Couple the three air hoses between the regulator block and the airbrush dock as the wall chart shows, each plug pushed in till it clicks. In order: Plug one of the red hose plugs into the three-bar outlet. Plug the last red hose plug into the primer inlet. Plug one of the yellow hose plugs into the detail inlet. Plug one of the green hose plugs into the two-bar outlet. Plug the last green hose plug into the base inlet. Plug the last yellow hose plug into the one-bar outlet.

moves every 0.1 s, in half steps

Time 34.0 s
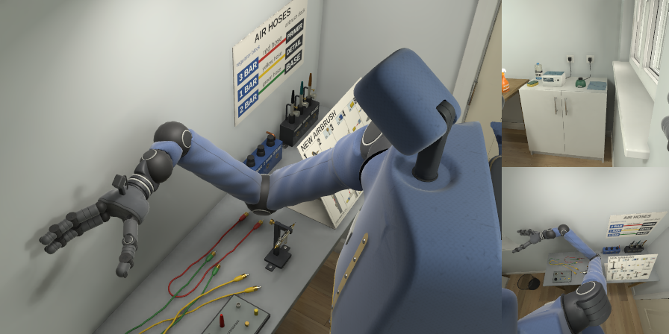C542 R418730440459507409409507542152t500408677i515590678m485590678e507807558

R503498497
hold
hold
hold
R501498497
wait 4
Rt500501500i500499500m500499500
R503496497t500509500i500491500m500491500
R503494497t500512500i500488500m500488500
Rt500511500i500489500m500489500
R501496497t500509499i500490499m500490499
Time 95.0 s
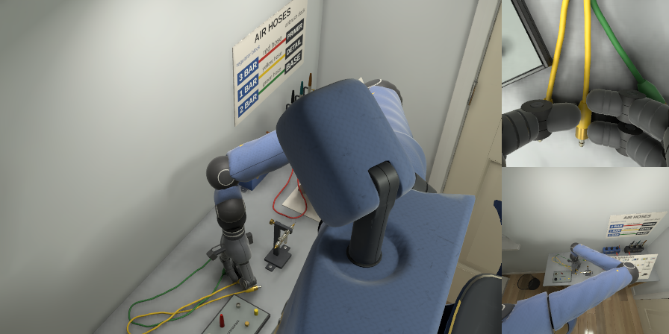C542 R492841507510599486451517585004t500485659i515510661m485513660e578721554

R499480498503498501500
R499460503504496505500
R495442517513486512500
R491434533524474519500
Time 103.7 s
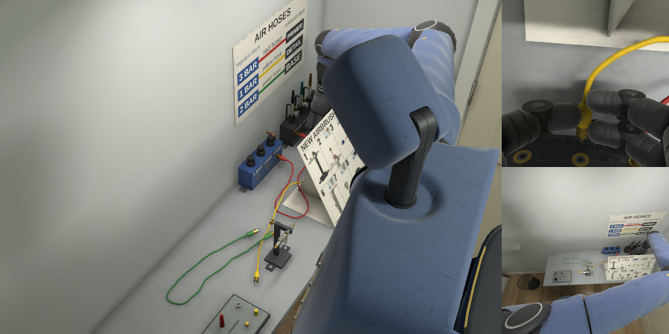C542 R557833664498600501447500415004t500485659i515510661m485513661e611694580

R494494502503500503500
R496494501503500503500
R496494499504500505500
R494494500
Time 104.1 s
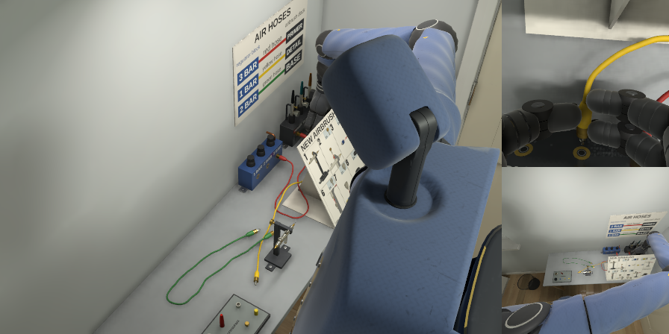C542 R556832665495600503447500415004t500485659i515510661m485513661e612693580

R492494501
R491496503
R491496503
R492496503
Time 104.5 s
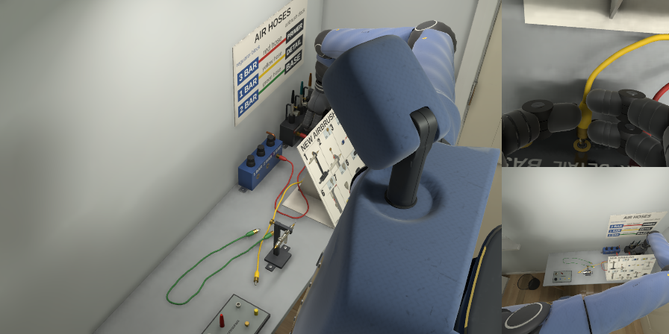C542 R554832666495600503447500415004t500485659i515510661m485513661e611695580

R492494503
R492494503
R491496503
R487496505
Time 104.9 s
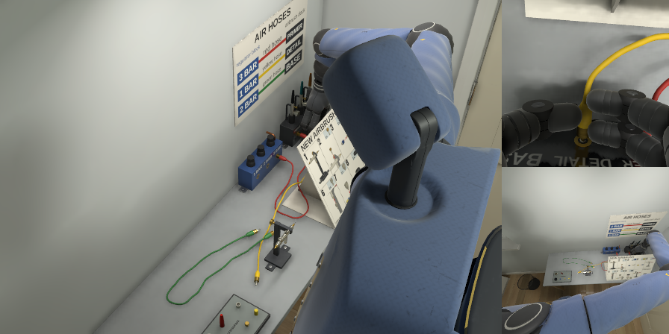C542 R553832667495600503447500415004t500485659i515510661m485513662e609696581

R486496507
R486496507
R484496508
R482494509
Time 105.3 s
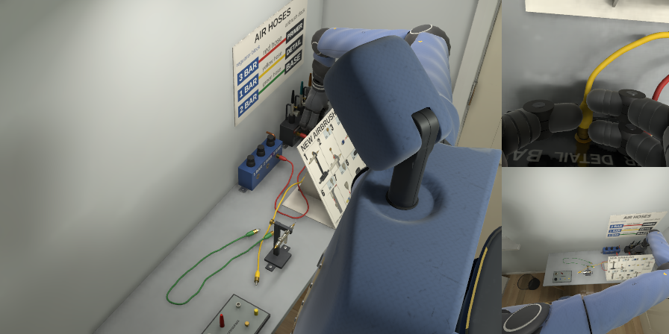C542 R552832668495600503447500415004t500486659i515510661m485514662e607698581

R478494510t500520487i500483489m500480489
R480494509
R482494509
hold
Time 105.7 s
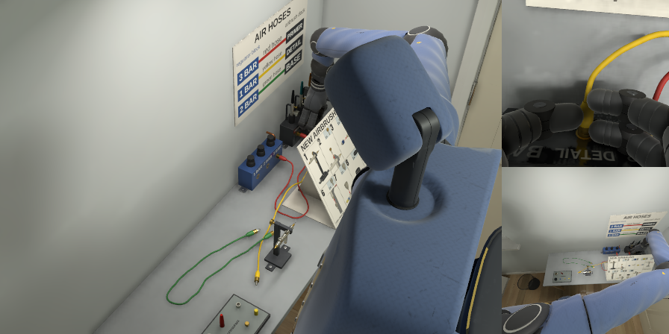C542 R551832669495600503447500415003t500487659i515511662m485514662e606699581

hold
R485494506
R486494503
R485494506
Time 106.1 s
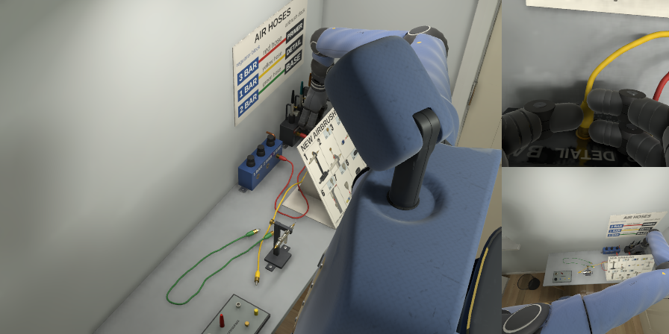C542 R551832669495600503448500415003t500487659i515511662m485514662e606698581

R479494508i500482488
Rt500513490i500488491m500485491
Rt500502496i500500495m500496495
Rt500494499i500508498m500504498
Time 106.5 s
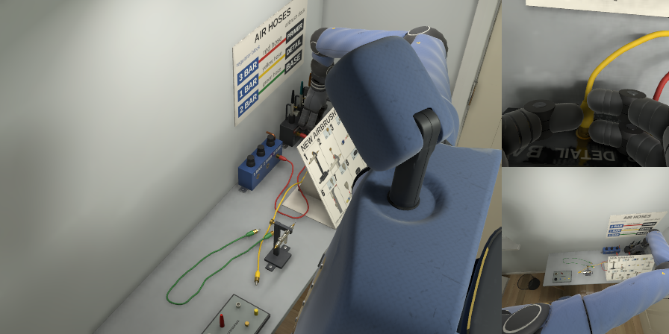C542 R551833669495600503447500415004t500486659i515511662m485514662e606699581

Rt500492500i500509498m500505498
Rt500491502i500508500m500506499
Rt500496501i500504500m500505499
Ri500501500m500505499
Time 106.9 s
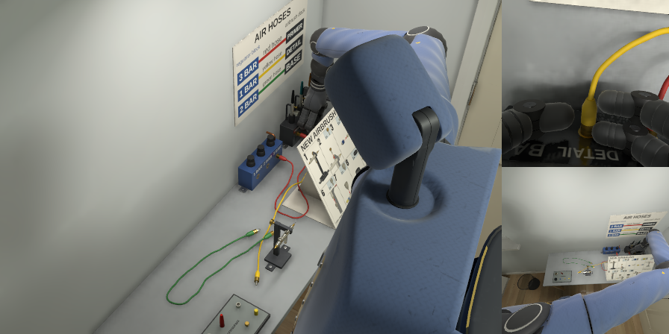C542 R551833670495600504448500414018t500478659i515520660m485517660e606699581

Rm500505500
Ri500499500m500505500
R484484497m500506500
R488466490503506501500m500506501
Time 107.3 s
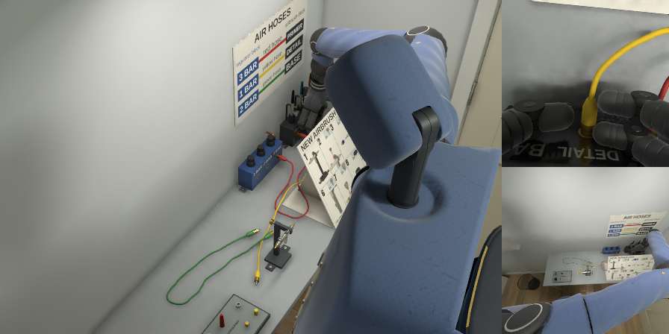C542 R551833670495600504448501414018t500479659i515520660m485518659e606698581

R489446483505510502500
R486446469514518503500
R481458454521524505500
R475468443525528506500
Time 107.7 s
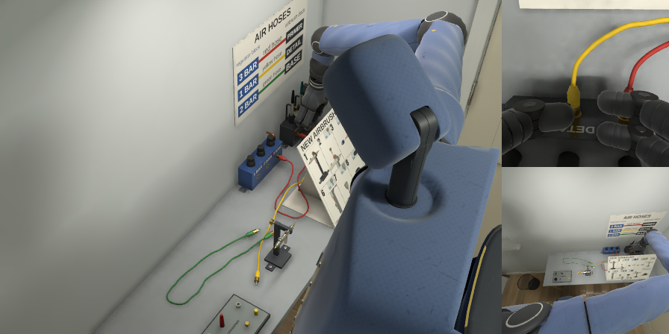C542 R548824664494599515440508420019t500479659i515519660m485522660e617686579

R468472431527540509500m500501501
R458470415530552517500m500497500
R451466407523560523500
R449466408513564529500m500497500
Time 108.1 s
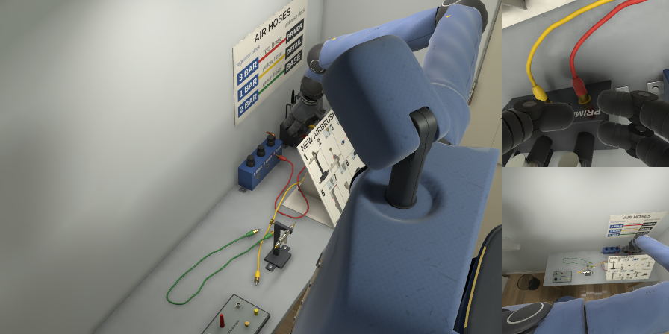C542 R539818649494593536416515448019t500479659i515519660m485521660e625674577

R447474407503564531500
R443484404496560529500
R438492401492554524500
R438496401488550519500
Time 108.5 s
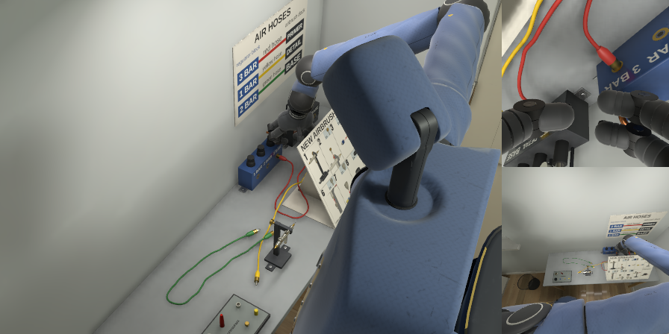C542 R527815630492591540401496490018t500479659i515519660m485520660e624675577

R439498399488546515500
R444498399490544512500
R444498395489542510500
R446500394489540510500
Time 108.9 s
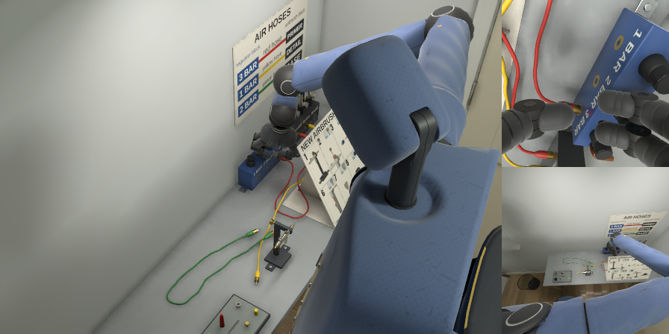C542 R514815609494593535404485523018t500479659i515519660m485520660e618685579

R451506395490538512500e459548509
R457514394492538518500
R459516394490538521500
R466518389485536518500
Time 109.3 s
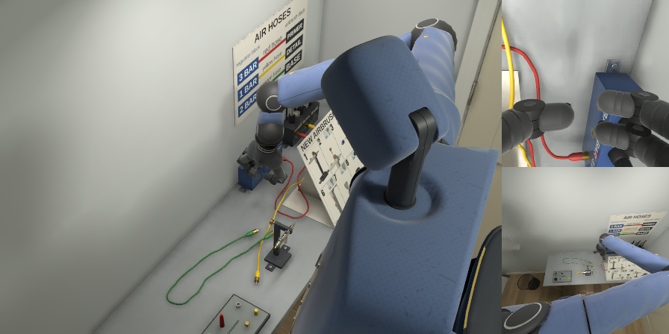C542 R504818587491595531417476550018t500479659i515519660m485520660e610694580

R468518390480536514500
R468524390474536510500
R471528398470534500500
R474534401466532493500
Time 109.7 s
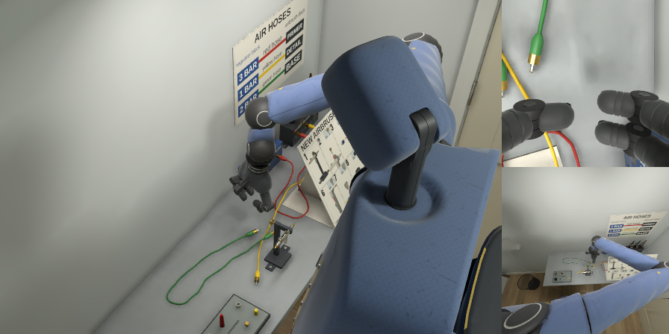C542 R497823564491598518434481573018t500479659i515519660m485520660e603705581

R480542416468528493500
R487550435474522493500
R496548461485512493500
R500540483492504496500
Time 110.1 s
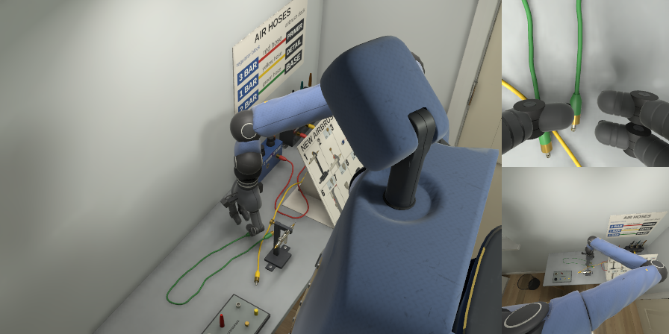C542 R494833550498600500446498584018t500479659i515519660m485520660e595716579

R501526496
hold
hold
hold
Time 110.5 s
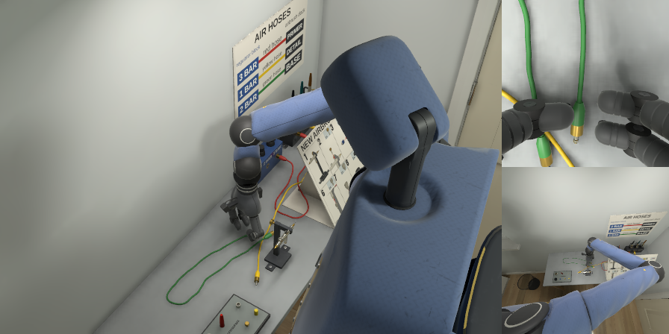C542 R494837550498600499447500585018t500479659i515519660m485520660e594718579

hold
R503498497502500499500
R505500496
R507502495501502497500
R509502495501502497500
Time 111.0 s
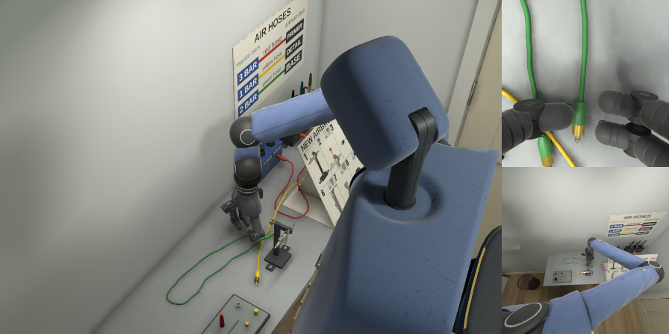C542 R495838550499600500447499585018t500479659i515519660m485520660e594718579

R509500495503502497500
R509500495503502497500
R505502496
R503506497
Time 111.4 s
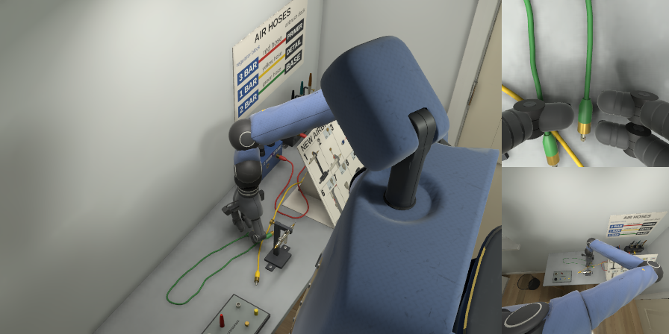C542 R496839549501600501448499586018t500479659i515519660m485520660e593719578

R501508497
R501510497
R501508497
R501508497
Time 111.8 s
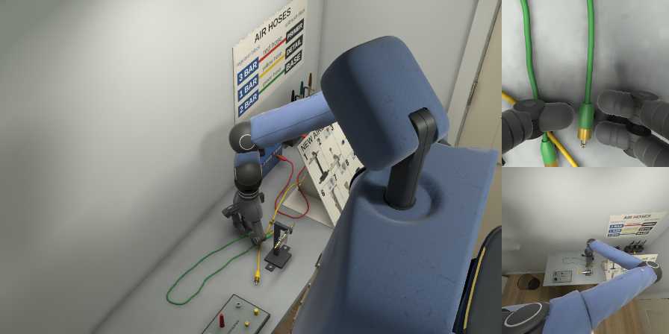C542 R496841549501600501448499585018t500479659i515519660m485520660e593720578

R501508497
R501508497
R501504497
R501496497
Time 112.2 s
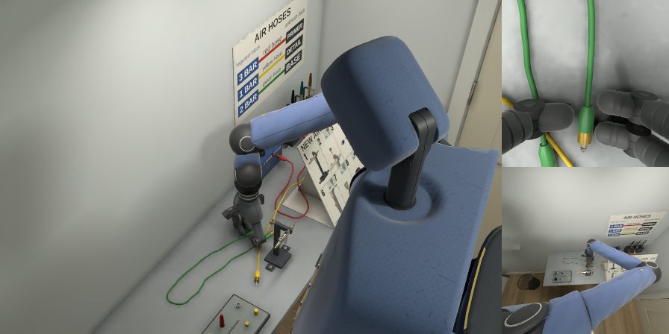C542 R497842549501600501448499585018t500479658i515519660m485520660e593721578

hold
hold
hold
Rt500501500
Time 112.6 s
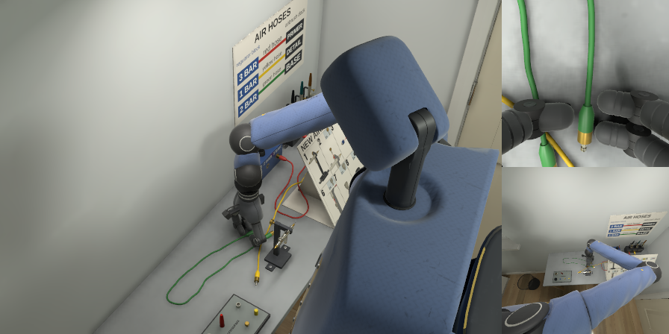C542 R497842549501600501448499586018t500479659i515519660m485520660e593721578

hold
Rt500505500i500495500m500495500
R499498498
Rt500504500i500495500m500495500
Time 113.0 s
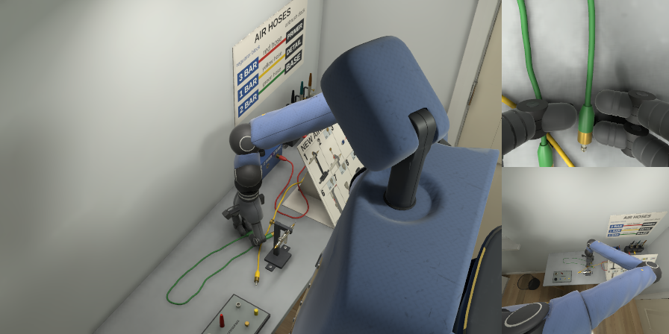C542 R496842549501600501448499585012t500482659i515516660m485517660e593721578

Rt500504500i500495500m500495500
Rt500499500i500495500m500499500
Ri500495500
Ri500495500
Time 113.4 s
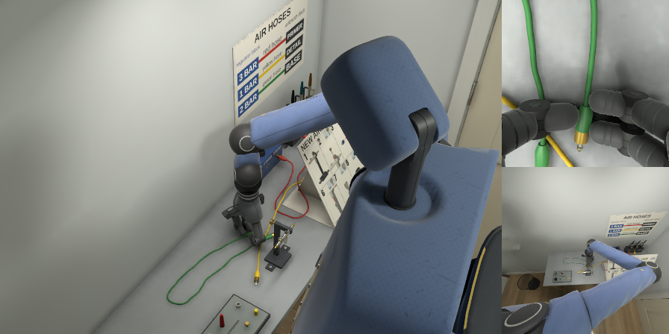C542 R496842549501600501448499585008t500482659i515512660m485515661e593721578

Ri500495500
Ri500495500
Ri500494500
Rt500503499i500498499m500498499
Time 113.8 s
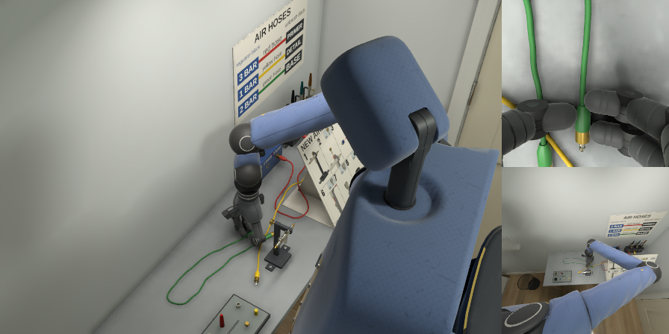C542 R496842549501600501448499586008t500481659i515508661m485515661e593721578

Rt500510495i500493495m500492496
Rt500517490i500488491m500486492
Rt500520488i500484490m500484491
R501498497
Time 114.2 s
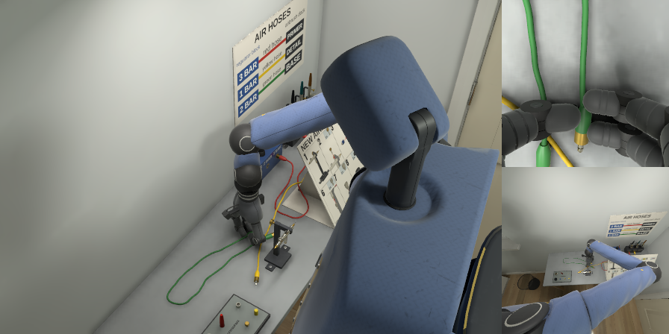C542 R496842549501600501448499586003t500485657i515507660m485512659e593721578

Rm500485492
Rt500517490
hold
Ri500484490
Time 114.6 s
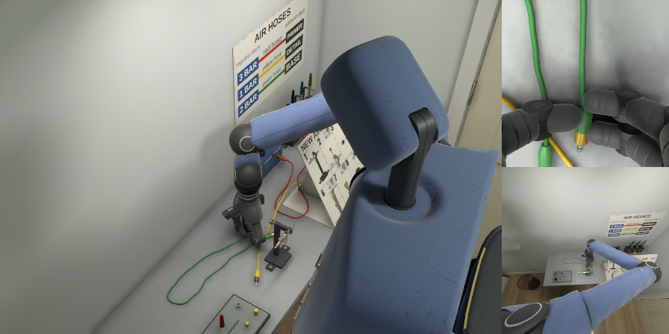C542 R496842549501600501448499586002t500486657i515507660m485512659e593721578

hold
hold
hold
hold
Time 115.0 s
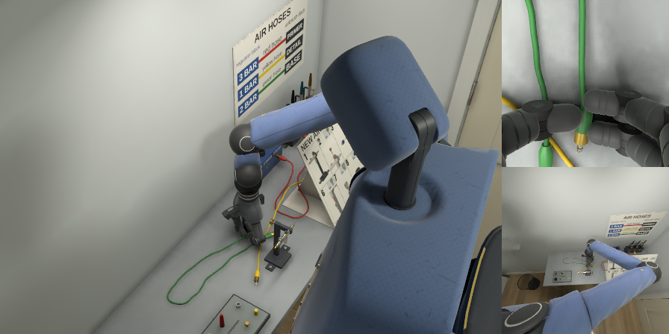C542 R496842549501600501448499585002t500486657i515507660m485513660e593721578

hold
hold
hold
hold
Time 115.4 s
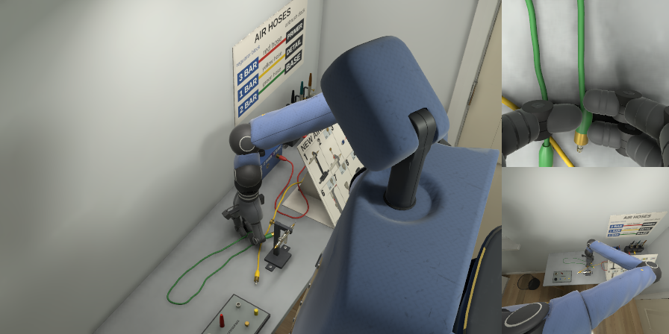C542 R496842549501600501448499585002t500486657i515507660m485513660e593721578

hold
hold
hold
hold
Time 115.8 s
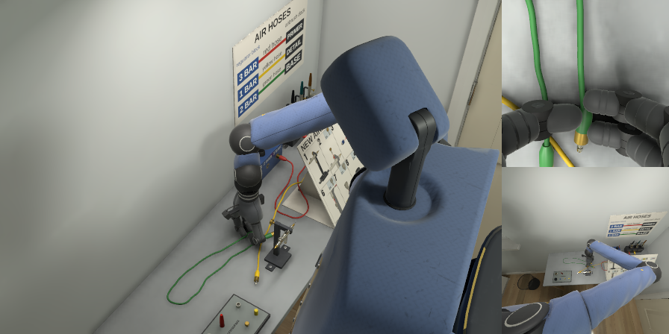C542 R496842549501600501448499585002t500486657i515507660m485513660e593721578

hold
hold
hold
hold
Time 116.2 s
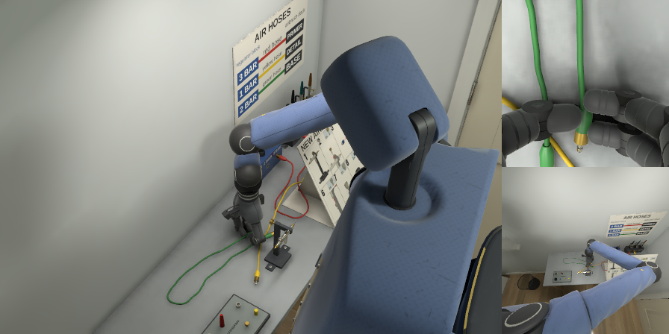C542 R496842549501600501448499585002t500486657i515507660m485513660e593721578

hold
hold
hold
hold
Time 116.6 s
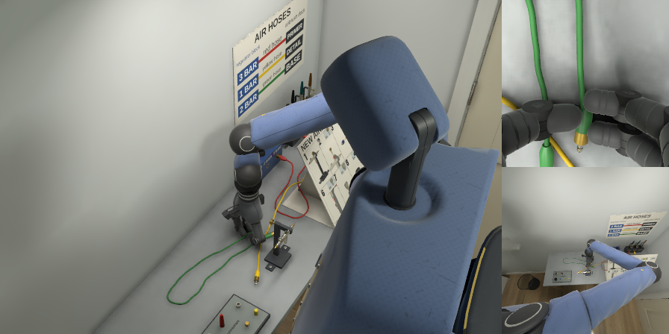C542 R496842549501600501448499586002t500486657i515507660m485513660e593721578

hold
R503478501502498499500
R504456505504492501500
R509438520513476506500
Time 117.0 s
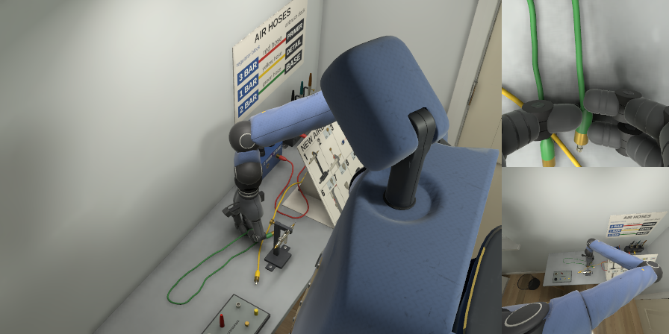C542 R497838550501600503446498584001t500486657i515507660m485513660e594719578

R515436535521460510500
R520440550524446508500
R523450556527440503500
R525462561527438499500
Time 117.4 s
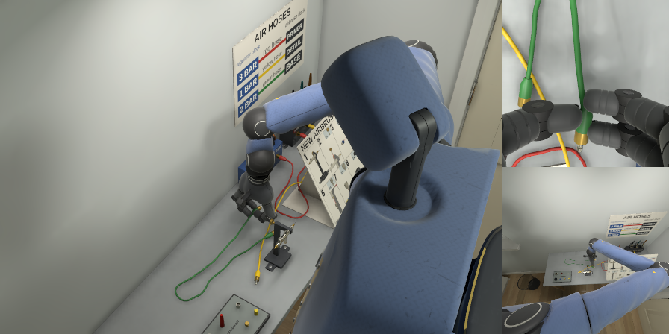C542 R500827560492598518420483558001t500486657i515507660m485513660e603707580

R523474562526436495500
R522484565520436491500
R524488566518436485500
R527492567514436480500
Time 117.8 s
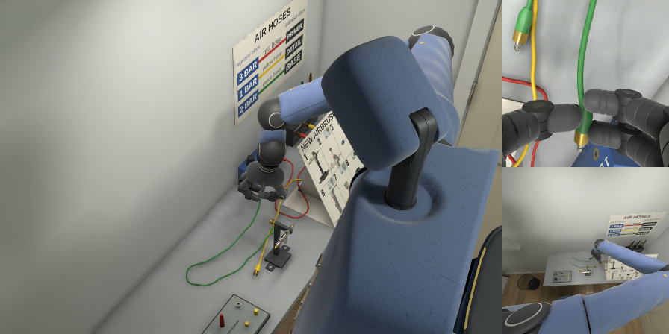C542 R505823575489595528402485513001t500486657i515507660m485513660e611697580

R525496563509436478500
R526498565504436477500
R526498565502436476500
R530498566498434477500
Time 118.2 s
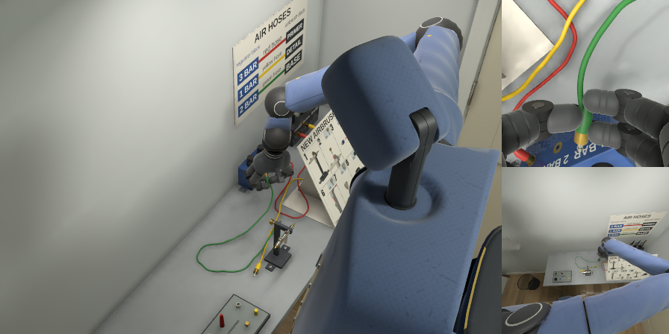C542 R511823589492596526406502467001t500486657i515507660m485513660e614691580

R532502565492436479500
R534506564485436482500
R533514562481436483500
R531522557479442489500
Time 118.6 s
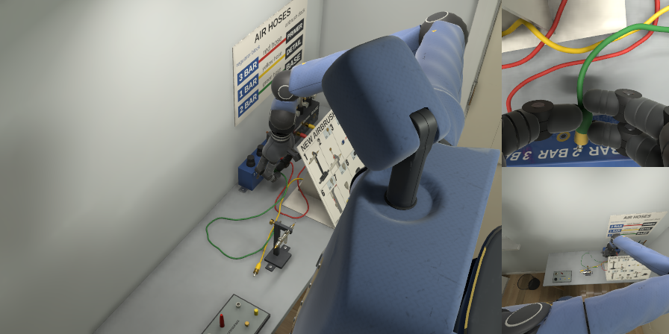C542 R518825602496599513432507427001t500486657i515507660m485513660e616688579

R526532548478450491500
R518536532485468493500
R507534512494484496500
R503518501i500485490m500485492
